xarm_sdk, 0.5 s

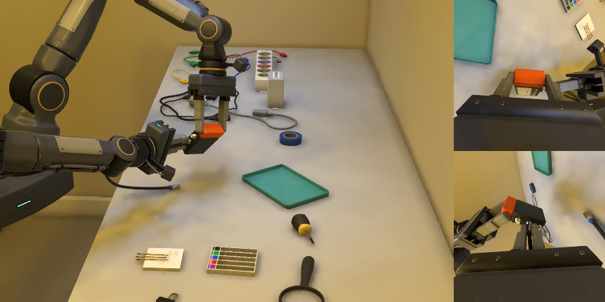R 367 375 135, -14 97 -19, -24 -22 -94, 10. L 403 437 164, 22 -28 -94, -11 -96 26, 59. Camera 1526 -701 809, -63 67 -40, 73 69 0
right.set_servo_cartesian([366.6, 375.2, 135.3, -101.6, 15.4, 5.3])
right.set_gripper_position(76)
left.set_servo_cartesian([403.0, 437.2, 164.3, 164.5, -13.8, -2.7])
left.set_gripper_position(459)

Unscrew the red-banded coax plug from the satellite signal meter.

right.set_servo_cartesian([365.9, 376.1, 136.1, -127.4, -42.3, 30.9])
right.set_gripper_position(0)
left.set_servo_cartesian([402.5, 437.4, 164.7, 164.4, -13.7, -2.8])
left.set_gripper_position(384)
